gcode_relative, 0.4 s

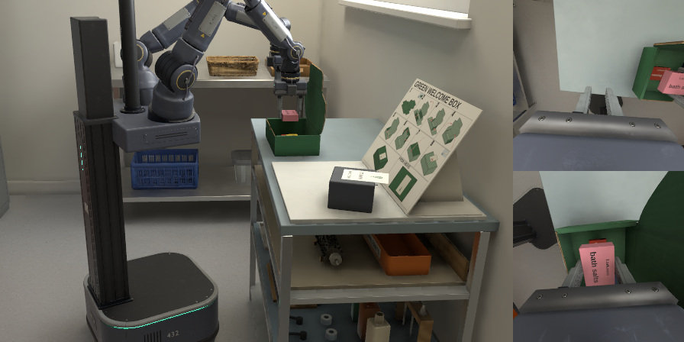R 446 -299 100, 0 0 -100, 91 -41 0, 54. L 515 -110 163, 0 0 -100, -41 -91 0, 26. Base. Camera -595 -1858 554, 48 81 -34, 87 -50 2

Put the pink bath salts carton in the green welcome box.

T1 G91 G1 X0.8 Y0.4 Z-56.0 A0.0 B0.0 C0.0 S51.5
T2 G91 G1 X0.5 Y0.0 Z-0.2
